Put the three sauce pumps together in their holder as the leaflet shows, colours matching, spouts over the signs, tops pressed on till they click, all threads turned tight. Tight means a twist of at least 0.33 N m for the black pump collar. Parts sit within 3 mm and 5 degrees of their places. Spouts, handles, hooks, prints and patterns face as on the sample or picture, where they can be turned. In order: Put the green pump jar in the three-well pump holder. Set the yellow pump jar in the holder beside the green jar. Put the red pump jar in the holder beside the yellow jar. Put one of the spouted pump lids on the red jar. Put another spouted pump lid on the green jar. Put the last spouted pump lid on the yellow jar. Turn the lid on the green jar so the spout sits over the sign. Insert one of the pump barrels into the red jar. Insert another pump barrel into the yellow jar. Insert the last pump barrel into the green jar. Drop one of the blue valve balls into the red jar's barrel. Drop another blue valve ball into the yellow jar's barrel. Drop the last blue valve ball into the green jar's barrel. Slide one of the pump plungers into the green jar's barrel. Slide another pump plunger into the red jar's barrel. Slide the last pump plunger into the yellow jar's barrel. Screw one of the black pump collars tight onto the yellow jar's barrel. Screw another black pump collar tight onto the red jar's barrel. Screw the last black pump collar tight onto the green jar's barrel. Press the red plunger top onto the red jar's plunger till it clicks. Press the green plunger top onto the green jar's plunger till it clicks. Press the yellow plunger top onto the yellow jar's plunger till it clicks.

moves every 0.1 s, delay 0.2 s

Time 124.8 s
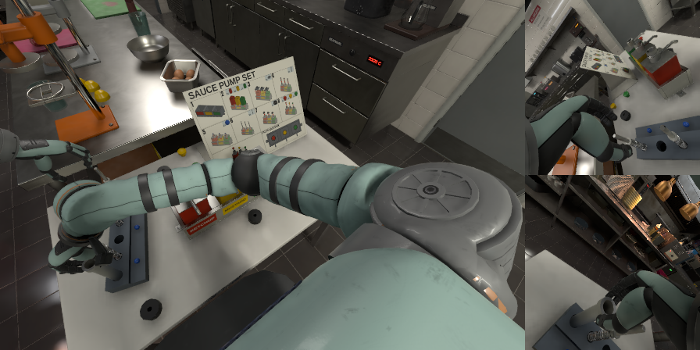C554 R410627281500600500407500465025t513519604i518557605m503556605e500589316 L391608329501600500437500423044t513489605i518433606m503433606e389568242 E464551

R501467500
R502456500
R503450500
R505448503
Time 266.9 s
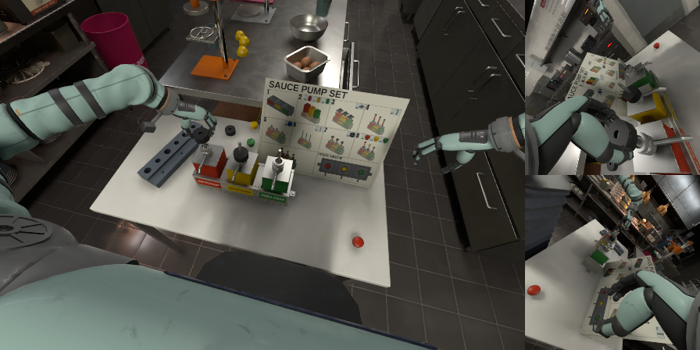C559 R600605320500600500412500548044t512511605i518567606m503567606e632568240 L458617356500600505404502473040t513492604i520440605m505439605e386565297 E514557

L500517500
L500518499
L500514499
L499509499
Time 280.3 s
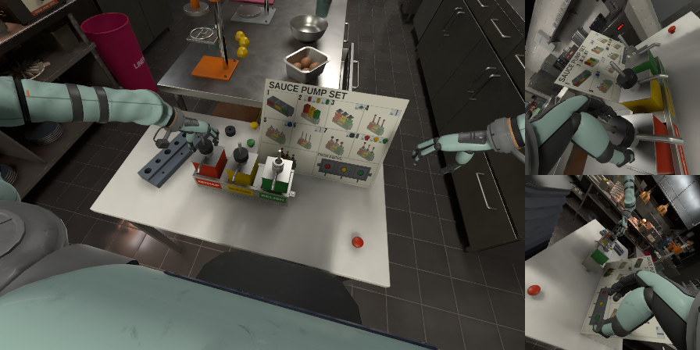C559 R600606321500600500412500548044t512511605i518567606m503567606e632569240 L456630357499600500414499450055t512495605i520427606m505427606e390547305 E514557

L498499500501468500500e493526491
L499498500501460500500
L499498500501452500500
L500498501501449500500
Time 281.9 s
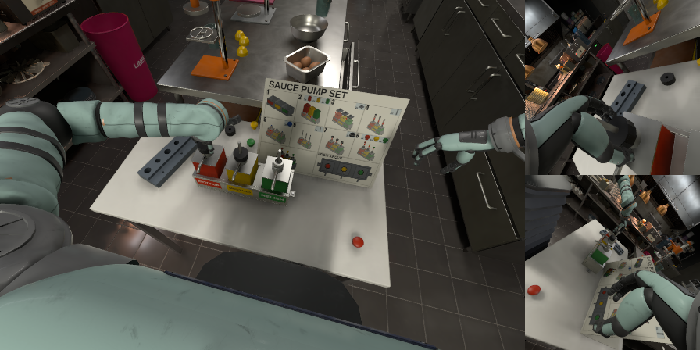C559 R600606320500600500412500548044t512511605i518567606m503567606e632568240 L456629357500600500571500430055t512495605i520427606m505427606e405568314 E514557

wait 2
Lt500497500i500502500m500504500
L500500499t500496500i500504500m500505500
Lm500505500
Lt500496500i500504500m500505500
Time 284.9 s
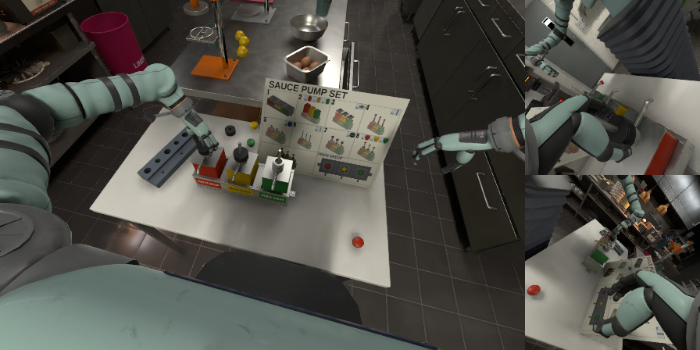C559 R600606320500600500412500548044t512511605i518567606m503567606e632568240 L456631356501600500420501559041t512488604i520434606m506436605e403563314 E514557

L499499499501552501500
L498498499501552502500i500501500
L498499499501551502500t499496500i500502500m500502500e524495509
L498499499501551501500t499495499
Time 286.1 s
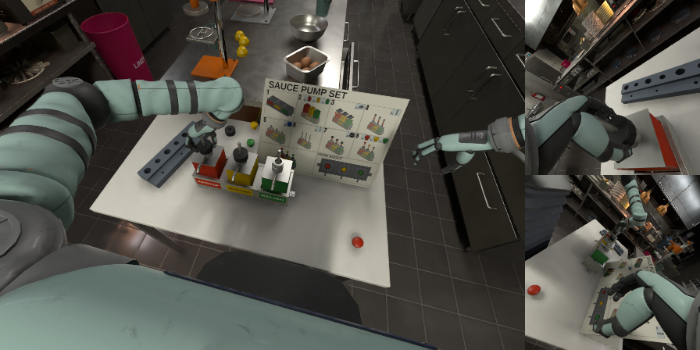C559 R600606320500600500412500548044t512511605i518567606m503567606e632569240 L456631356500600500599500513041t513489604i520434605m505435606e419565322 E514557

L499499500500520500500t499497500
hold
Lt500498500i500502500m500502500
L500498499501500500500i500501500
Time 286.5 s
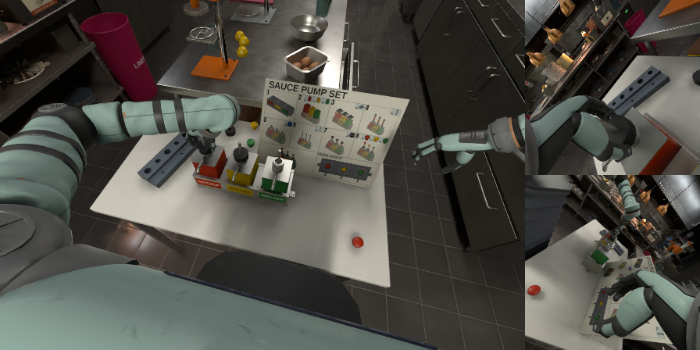C559 R600606320500600500412500548044t512511605i518567606m503567606e632569240 L456631356500600500592500462041t512488605i520434606m505435606e412573317 E514557

hold
L499499499500500500500t500498499
Lm501501499
Lt500499500
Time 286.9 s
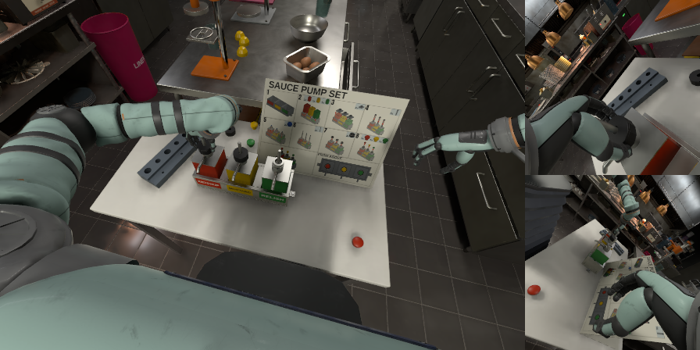C559 R600606320500600500412500548044t512511605i518567606m503567606e632569240 L456631356500600500592500461041t512489605i520434606m505436606e411573316 E514557

L500498499t500500501i500499500m500499500
L500497500t500501501
Lt500501500i500498500m499498500
L499497499500493500500t500502500i500497500m500497500
L499498498500483500500t500503500i500496500m500496500
L500499498500470500500t500505500i500495500m500493500
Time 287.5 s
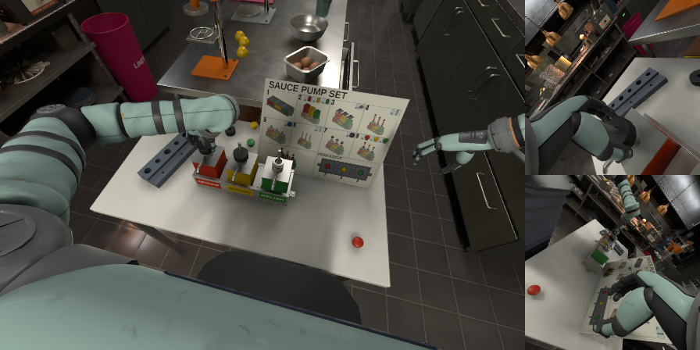C559 R600606320500600500412500548044t512511605i518567606m503567606e632569240 L456630357500600500592500461044t512490605i520433606m505434606e412573317 E514557

L500499499500457500500t500503500
L499498499500451500500
L500498499500449500500
L499498499500449500500
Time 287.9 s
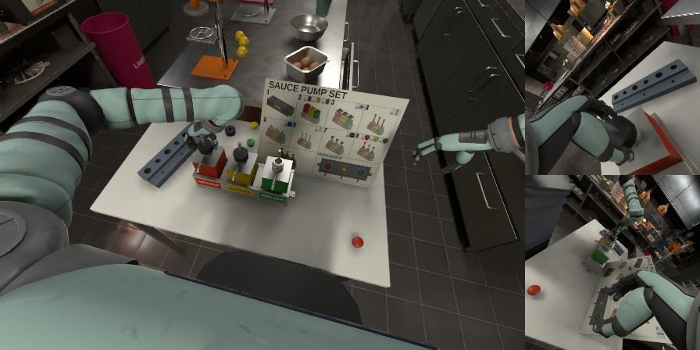C559 R600606320500600500412500548044t512511605i518567606m503567606e632569240 L456631356500600500600500505053t512494605i520428606m505428606e419566322 E514557

L499498498500449499500
L499498498500449499500
L499499499500450500500
L499499499500450500500
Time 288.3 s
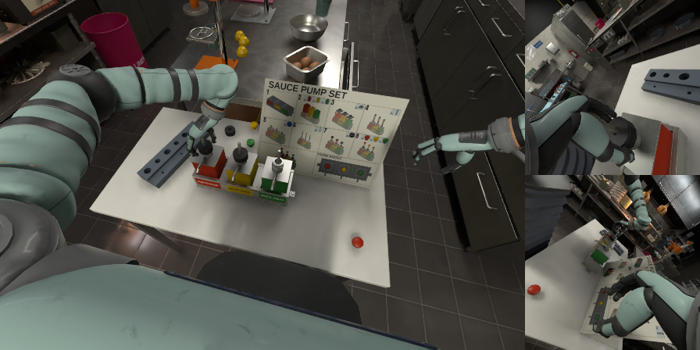C559 R600606320500600500412500548044t512511605i518567606m503567606e632568240 L456630356500600500567500574055t512494605i520427606m505427606e425560325 E514557

L499498499500449499500
L500499499500449499500
L500499498500450499500
L499499498500450499500e464506481
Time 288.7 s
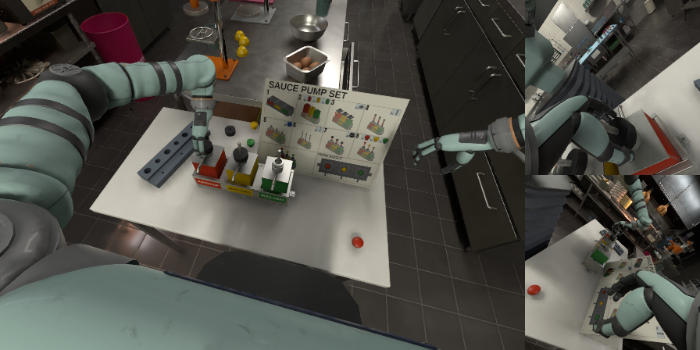C559 R600606320500600500412500548044t512511605i518567606m503567606e632568240 L456630356499600500494500600055t512494605i520427606m505427606e420560324 E514557

L498499499500449500500
L499499499501449500500
L499499498501450499500
L499499498501450499500e469486477
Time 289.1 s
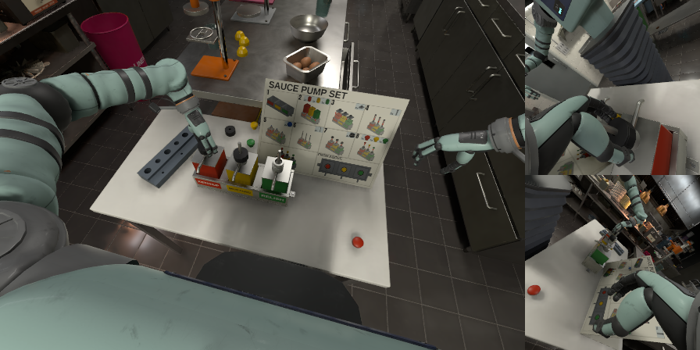C559 R600606320500600500412500548044t512511605i518567606m503567606e632569240 L456630356499600499425500566055t512494605i520427606m505427606e406561316 E514557

L500499499501449500500
L500498499501455500500
L500498498501464499500
L500499498501468500500
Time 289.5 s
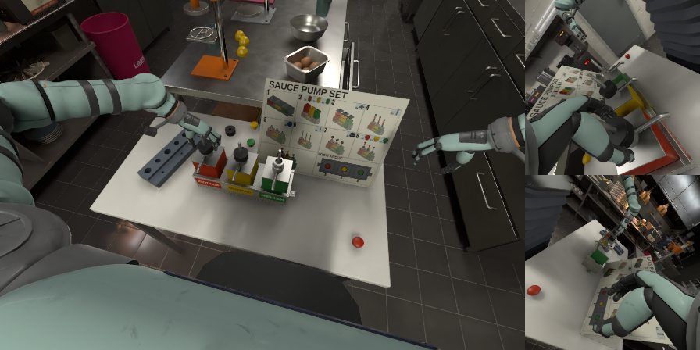C559 R600606320500600500412500548044t512511605i518567606m503567606e632569240 L456630357499600499400499493055t512494605i520427606m505427606e393555307 E514557

L501499498500470500500
L502498497500471499500e496500495
L501498498500472499500
L499498500501471500500e493524491
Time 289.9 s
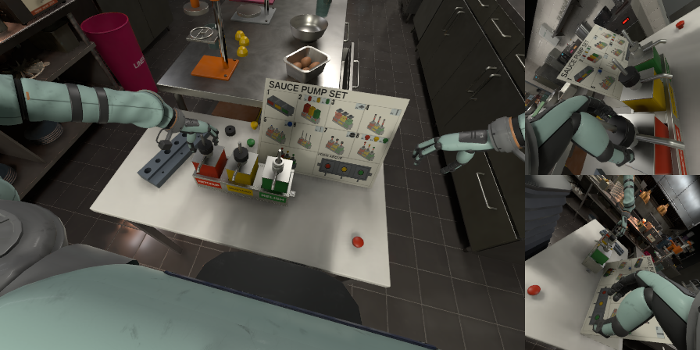C559 R600606321500600500412500548044t512511605i518567606m503567606e632569240 L456630357499600499417499444055t512494605i520427606m505427606e390546305 E514557

L499499499501464500500
L498498500501454500500
L500498501501449500500
L500499500500448500500
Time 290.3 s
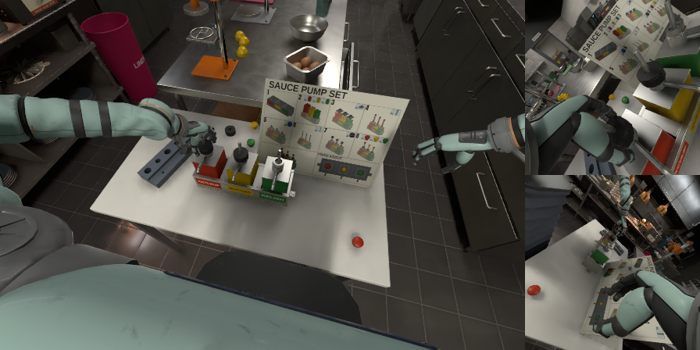C559 R600606320500600500412500548044t512511605i518567606m503567606e632569240 L456631356500600499452499412055t512494605i520427606m505427606e387555302 E514557

L500499499500448500500
L500498499500449501500
L500498498500457501500
L500499498500468501500
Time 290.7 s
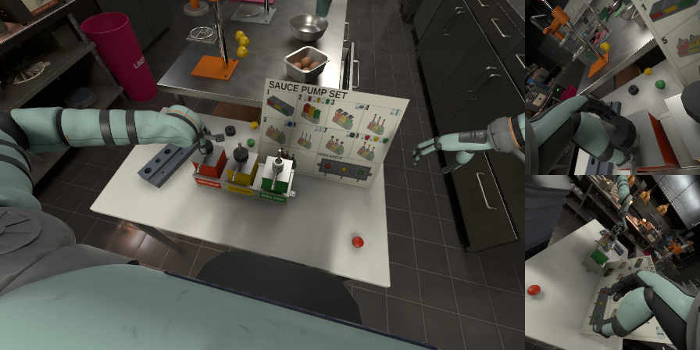C559 R600606321500600500412500548044t512511605i518567606m503567606e632569240 L456630357501600500528499404055t512494605i520427606m505427606e395565307 E514557

L500499498500480501500
hold
hold
L499499499
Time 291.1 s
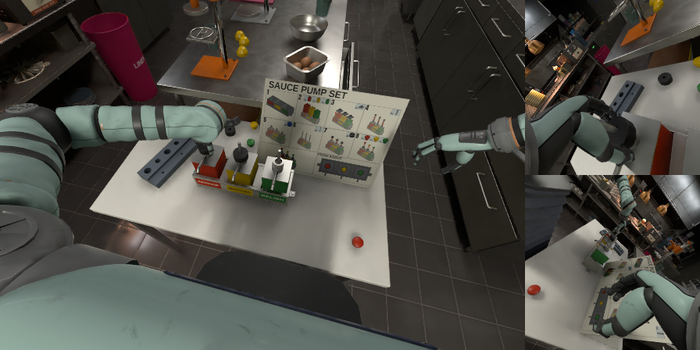C559 R600606320500600500412500548044t512511605i518567606m503567606e632569240 L456630356501600501571500430055t512494605i520427606m505427606e404570313 E514557

hold
Lt500499500i500503500m501504500
L500500499t500494500i500504500m501505500
Lt500493500m500505500
Lt500498500i500504500m500505500
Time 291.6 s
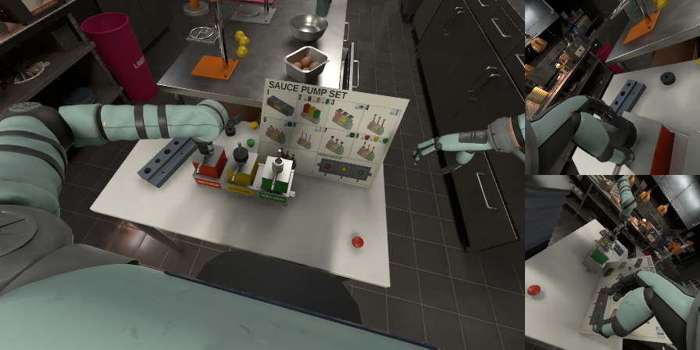C559 R600606320500600500412500548044t512511605i518567606m503567606e632569240 L456630357500600500572500430054t512494605i520428606m505427606e405569314 E514557

L499499499t500498500i500504500
Lt500500499i500500499m500502499
L499499499500503500500t501494499i500502500m500503499
L499499499500513500500t501489498i500504499m500505498
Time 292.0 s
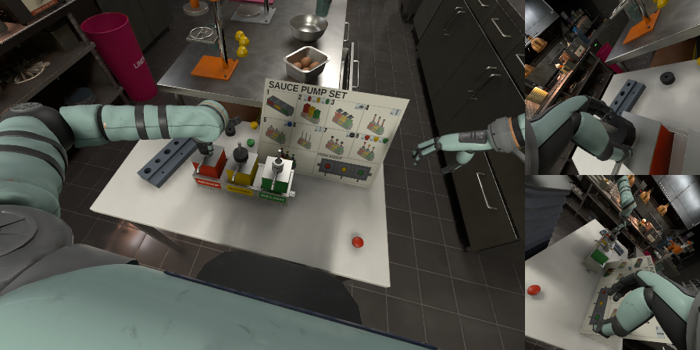C559 R600606320500600500412500548044t512511605i518567606m503567606e632569240 L456631357500600500572500430044t512490605i520433606m505433606e405570314 E514557

L499499499500525500500t501486498i500507499m500507498e484495490
L499499499500538500500t500488499m500506499
L500499499500547500500m500507499
L500499499500551500500t499492499i499504500m500505500
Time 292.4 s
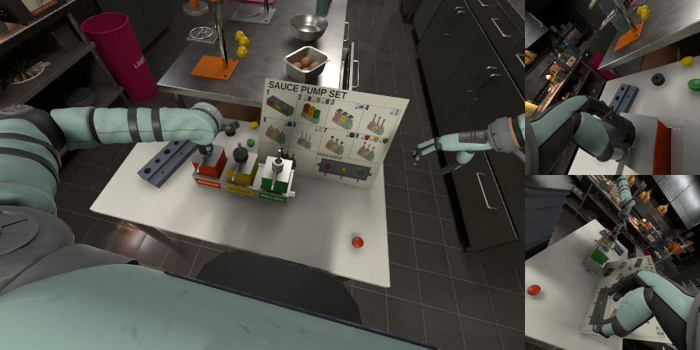C559 R600606320500600500412500548044t512511605i518567606m503567606e632569240 L456631356500600500556500417040t513487604i520434605m505435605e401569311 E514557

L500499499500552499500t499494499i499503500m500504500e476475482
L500500499500552499500t499496499i500502500m500503499
L500500499500549499500t499497500i500502500m500503500
L500499499500541499500t499498500m500502500
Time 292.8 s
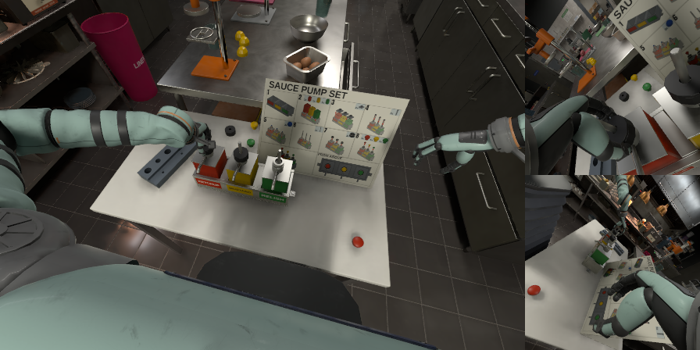C559 R600606321500600500412500548044t512511605i518567606m503567606e632569240 L456631357499600500485499401040t513487604i520434605m505435605e390561303 E514557

L500499499500535499500t500497500e505477508
L499499499499532500500t500496500
L498499500500531500500e504502504
L499499499501533500500
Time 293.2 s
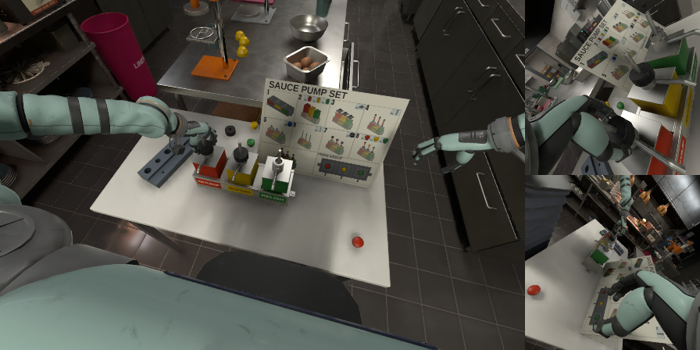C559 R600606321500600500412500548044t512511605i518567606m503567606e632569240 L457631356500600500428500431041t512488604i520434605m505435605e388551303 E514557

L500499498500535500500m500503499
L500499498500541500500
L500499498500548499500
L500499498499550499500
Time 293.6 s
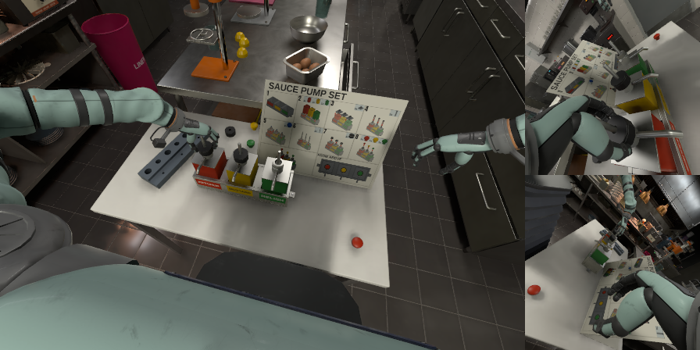C559 R600607321500600500412500548044t512511605i518567606m503567606e632569240 L456632357499600500404499474041t513488605i520434605m505435605e390555305 E514557

L501499498500551500500
L500499498501552500500t499495500
L500498498500552501500t499495499
L499499498500551502500t499494499e539501523
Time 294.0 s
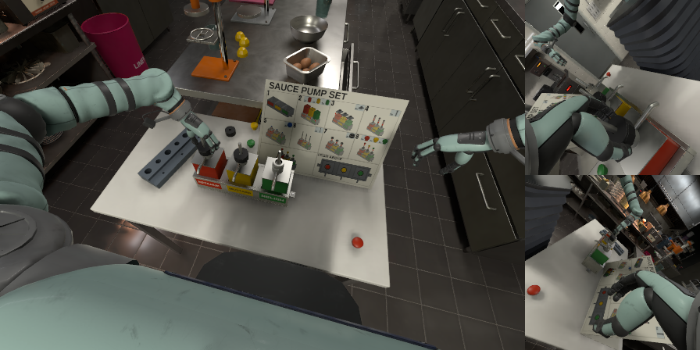C559 R600606321500600500412500548044t512511605i518567606m503567606e632569240 L457632356501600500411501546041t513488605i520434605m505435605e400564312 E514557

L499499498501551501500t499495499
L499498498501551501500m501503500
L499498499501551501500
L498499499501551501500e523496509
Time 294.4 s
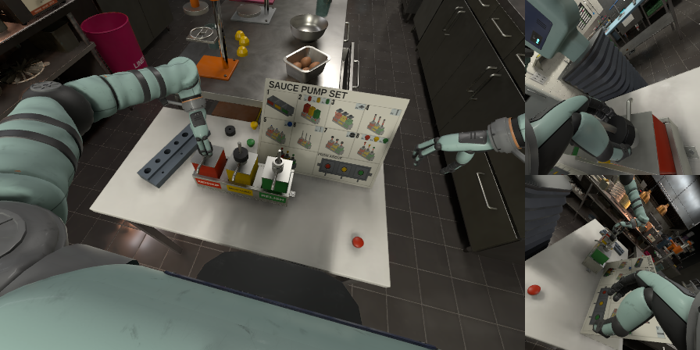C559 R600606320500600500412500548044t512511605i518567606m503567606e632568240 L456631356501600500470500596040t512488604i520434605m505435605e416565321 E514557

L498499499501552502500t499496500
L498498499501552502500t500497500i500501500m500502500
L498499500500551501500
L499499500500550500500t500497500e495502498
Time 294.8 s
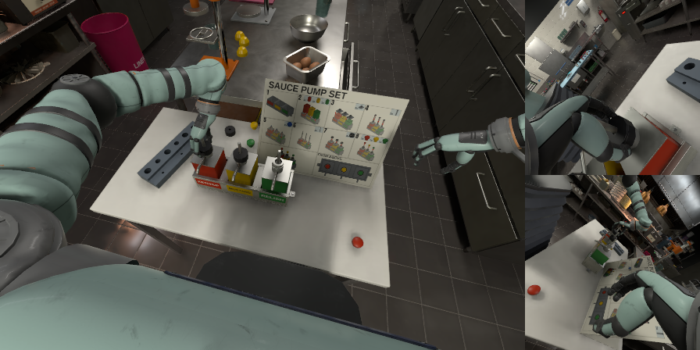C559 R600606320500600500412500548044t512511605i518567606m503567606e632569240 L456631356501600500547500588041t512488604i520434605m506435605e424564324 E514557

L499499500501550500500e489502496
L498499500501550500500
L499499499500549500500t500496500m500502499
L499499499500541500500
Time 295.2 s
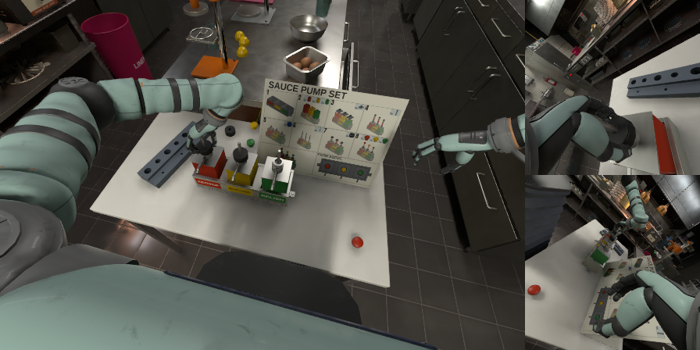C559 R600606320500600500412500548044t512511605i518567606m503567606e632569240 L456631356500600500596500529041t512489605i520434605m505435606e422565323 E514557

L499499500500530500500
L499499500500516500500t499495499i500502500
Lt498493499i500503500m500503499
Lt497492499
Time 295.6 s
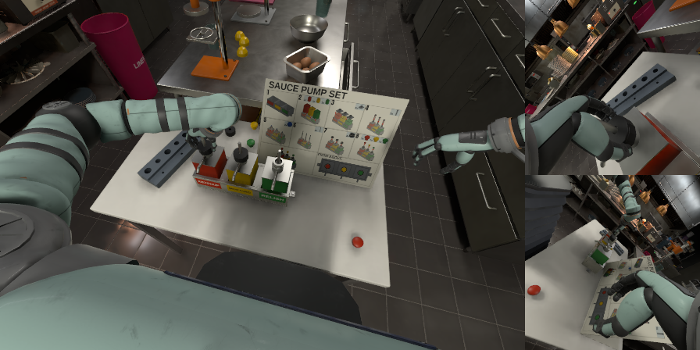C559 R600606320500600500412500548044t512511605i518567606m503567606e632569240 L456631356500600500595500467041t513489605i520434605m505436605e413573317 E514557

hold
Lt497494500
hold
Lt498495500i499502500m501503500
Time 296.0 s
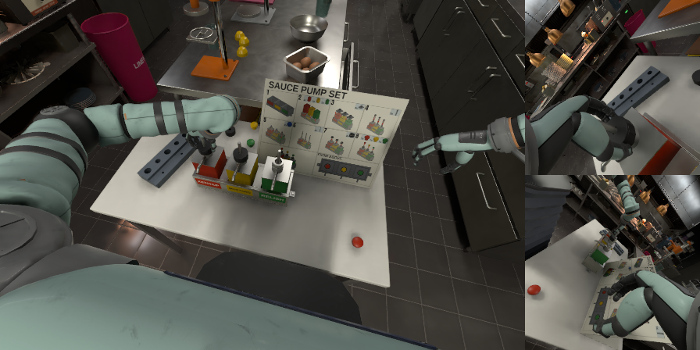C559 R600606321500600500412500548044t512511605i518567606m503567606e632569240 L456631357500600500593500464041t513488605i520434605m505435605e412574317 E514557

L499498499500501500500t498496499i500501500m501502500
Lt499498500m500501500
Lt500501500i501500500m499500500
L499498499i500499500m499499500
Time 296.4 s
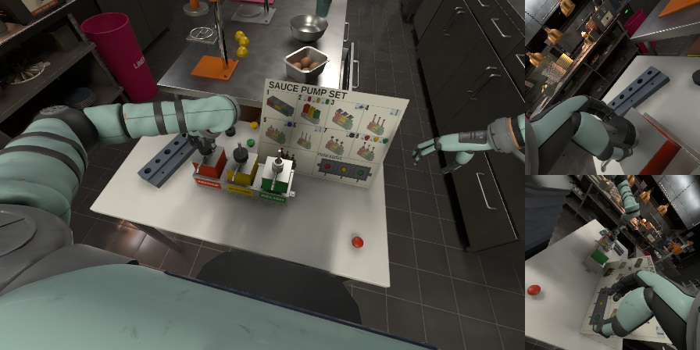C559 R600606320500600500412500548044t512511605i518567606m503567606e632569240 L456631357500600500593500463041t513489605i520434606m505435605e412574317 E514557

L499497499500499500500t500501500i500497500m500498500
L499497499500490500500t500502500i500497500m500497500
L499498499500478500500t500505500i500494500m500494500
L500499499500465500500t500505500i500495500m500494500
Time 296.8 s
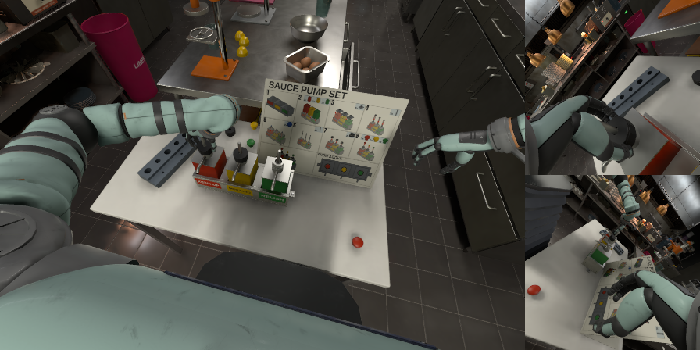C559 R600606320500600500412500548044t512511605i518567606m503567606e632569240 L456631356500600500593500464044t514490605i520433606m504434605e412573317 E514557

L500499499500454500500t499503500m501495500
L500498498500449500500
L499498498500448500500
L499498499500448500500
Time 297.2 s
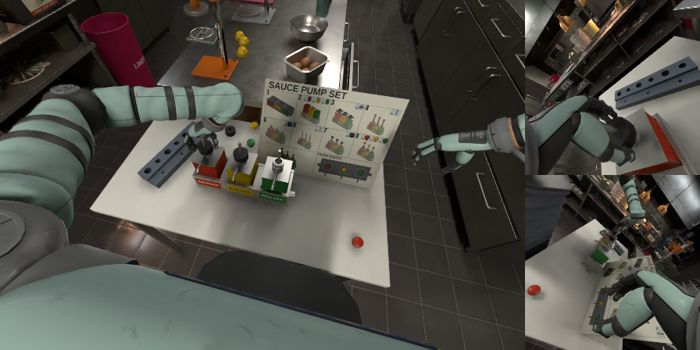C559 R600606320500600500412500548044t512511605i518567606m503567606e632569240 L456631356500600500599500514054t513495605i520428606m505428605e420566323 E514557

L499498499500448500500
L499498498500448499500
L499499498500448499500
L499499499500448500500
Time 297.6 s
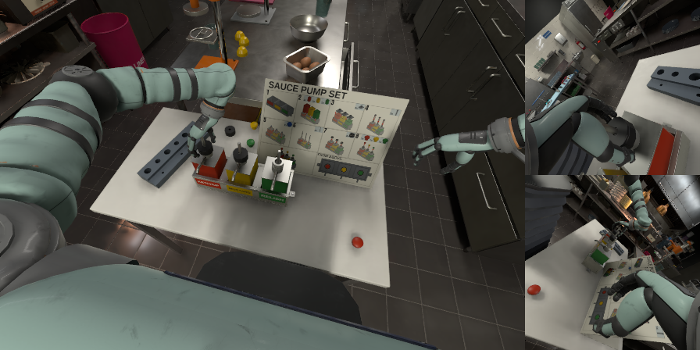C559 R600606320500600500412500548044t512511605i518567606m503567606e632569240 L456631356499600500558500581055t513495605i520427606m506427605e426561325 E514557

L499499499500448500500
L499499499500449499500
L499499498500449499500e464505482
L499499498501448500500
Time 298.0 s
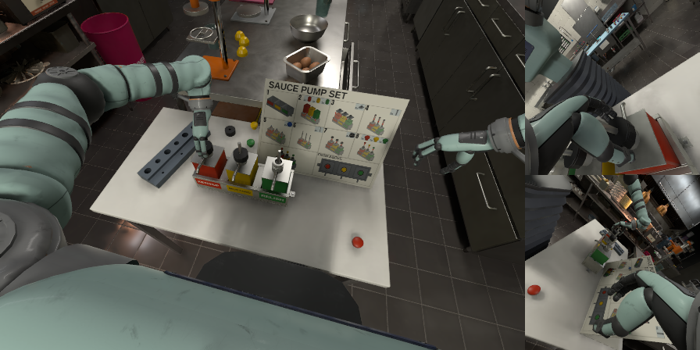C559 R600606320500600500412500548044t512511605i518567606m503567606e632569240 L456631356499600500481500598055t513495605i520427606m506427605e419561323 E514557

L499499499501448500500
L499498499501448499500
L499498499501448499500
L499499498501449499500e474483480
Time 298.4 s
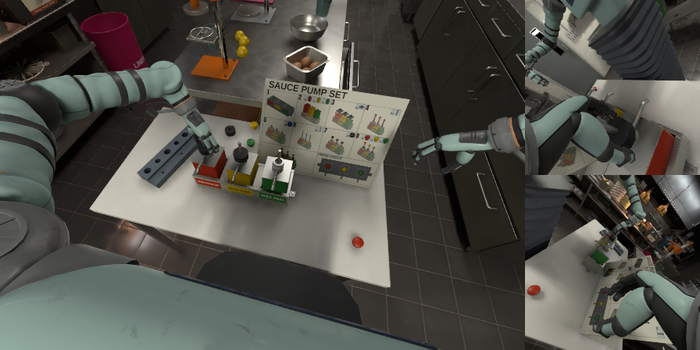C559 R600606320500600500412500548044t512511605i518567606m503567606e632569240 L457631356499600500416499554055t513495605i520427606m506427605e403561315 E514557

L500500498501450500500
L500499498501457500500
L501497498501467499500
L501498498500472499500
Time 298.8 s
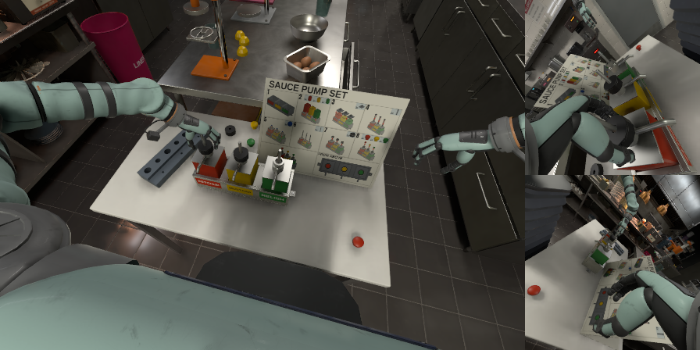C559 R600605320500600500412500548044t512511605i518567606m503567606e632568240 L456631357499600499403498477055t513495605i520427606m506427605e391553306 E514557

L501499497499471499500e496502495
L500499498500467500500
L499498500501463500500e493525491
L499497501501464500500
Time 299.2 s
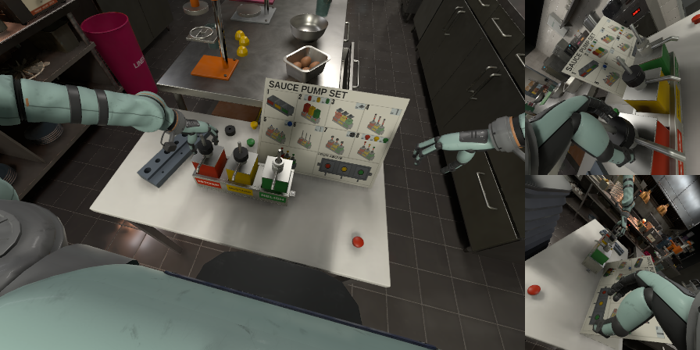C559 R600606320500600500412500548044t512511605i518567606m503567606e632568240 L456631356500600499424499435055t513495605i520427606m506427605e389547304 E514557

L499498501502469500500
L500499500502477500500
L500498499501489500500
L500498499500497500500
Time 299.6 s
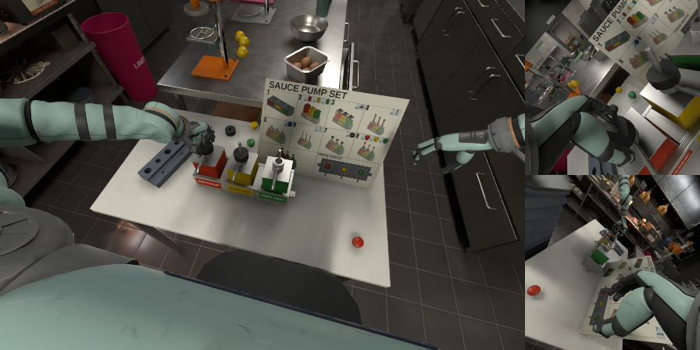C559 R600606321500600500412500548044t512511605i518567606m503567606e632569240 L456631357500600500466500406055t513495605i520427606m506427605e388556302 E514557

hold
hold
hold
L499500499i500502500m500502500
Lt500495500i500507500m500508500
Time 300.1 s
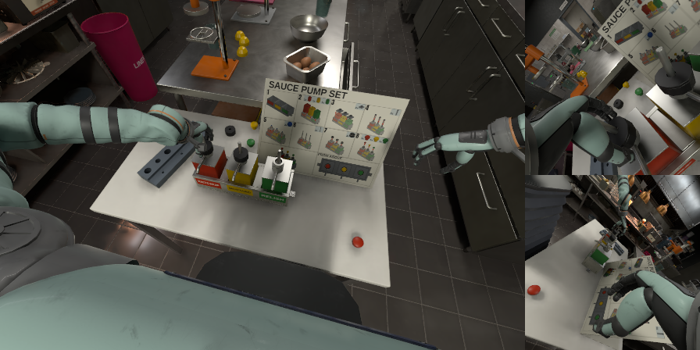C559 R600606320500600500412500548044t512511605i518567606m503567606e632569240 L456631357500600500476500403055t513495605i520427606m506427605e389558303 E514557

Lt500490500i500511500m500512500
L500499499i500510500m500507500
Lt500491500i500502500m500505500
Lt501493499i499504499m500504499
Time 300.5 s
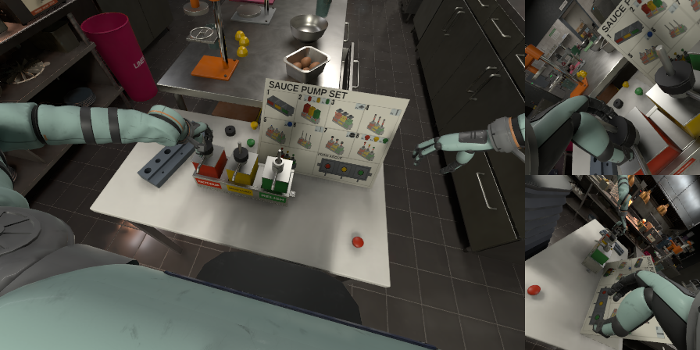C559 R600606321500600500412500548044t512511605i518567606m503567606e632569240 L456631357500600500476500403045t513491605i520433606m506433606e389558303 E514557

Lt502479496i498511498m499511497
Lt503467490i498518496m499517494
Lt503467489i498518495
L500498499500502500500t503464487i498522494m500520493
L500498499500511500500
L500499499500520500500t503465488
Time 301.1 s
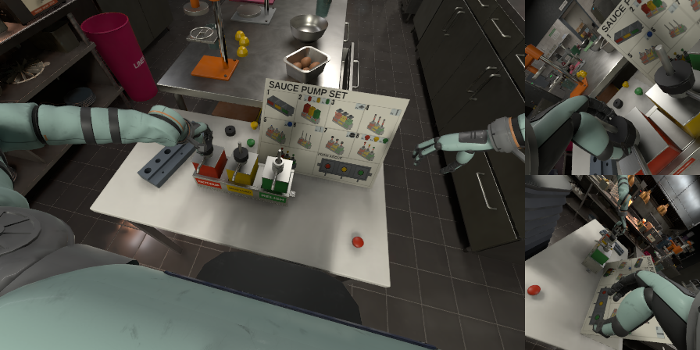C559 R600606321500600500412500548044t512511605i518567606m503567606e632569240 L456631357500600500476500403037t513487605i520436605m505437605e389558303 E514557

L500499498500524500500t502468490i498519495m500517494
L500499498499525500500t500472492i498517496m500515495
L501500498499525500500t499477494i498514497m500512496
L501500497500524500500t496480496i499513498m500511497
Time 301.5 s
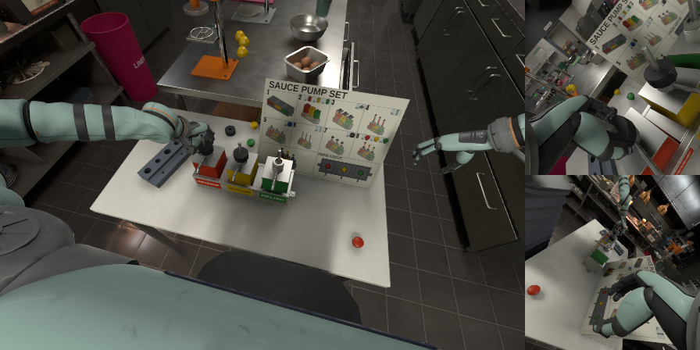C559 R600606320500600500412500548044t512511605i518567606m503567606e632569240 L456631357500600500452500412037t515487605i520436605m505438605e388555301 E514557

L501499497500515500500t495481496i500512498m500509497
L501499497500506500500t493480496i500514498m501510498
Lt492476494i500515497m501511497
Lt492471492i499518496m501513496
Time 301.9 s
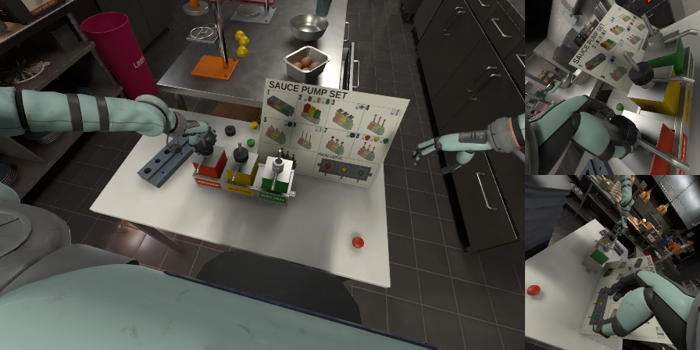C559 R600606320500600500412500548044t512511605i518567606m503567606e632569240 L456631357500600500428500431038t518488605i519436605m504439605e388550302 E514557

L500500497499503500500t492470491m501514495
L500500496499513500500
L500500496500524501500t491470492
L501500497500528501500t490472492
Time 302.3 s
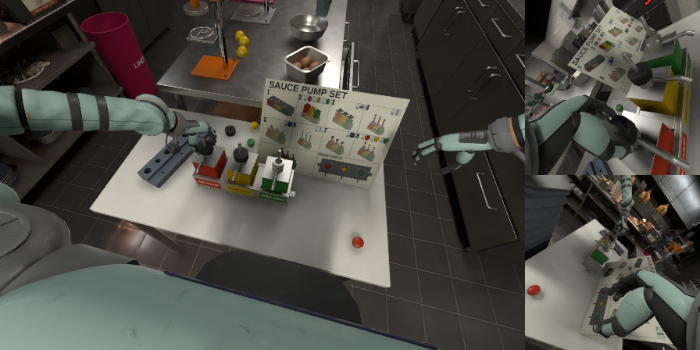C559 R600606320500600500412500548044t512511605i518567606m503567606e632569240 L456631357500600500427500432037t518487604i521436606m504439605e389550303 E514557

L501500496500528500500t488473492i498517496m502513495
L501499495499519499500t485475493i498516496m502512496
Lt484477494i499514497m502511496
Lt484479495i499513498m502511497
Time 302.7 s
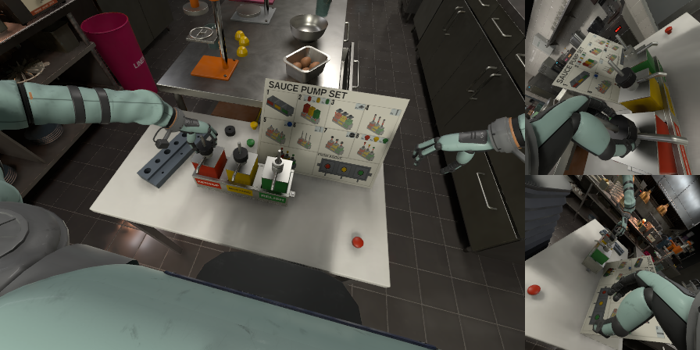C559 R600606320500600500412500548044t512511605i518567606m503567606e632569240 L456631357500600501407500462036t521487604i521437606m503439605e390551304 E514557

L499499497500503500500
hold
Lt485479495
R498498499 Lt493485497i500510498m501508497
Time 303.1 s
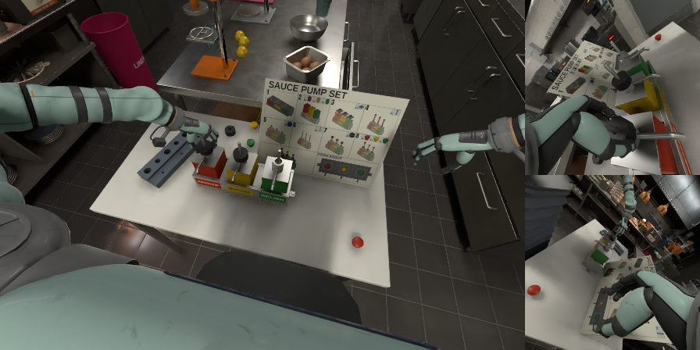C559 R600606320500600500412500548044t512511605i518567606m503567606e632569240 L456631357500600500406501467037t521487604i520437606m504439605e390552304 E514557

R495498498 Lt496495499i500503499m501503499
R490497496 L499499497t500501500i500499500m500499500
R484497493 L499498497t499502500i500499500m500499500
R479496491 L499497497t498502500i500498500m500498500
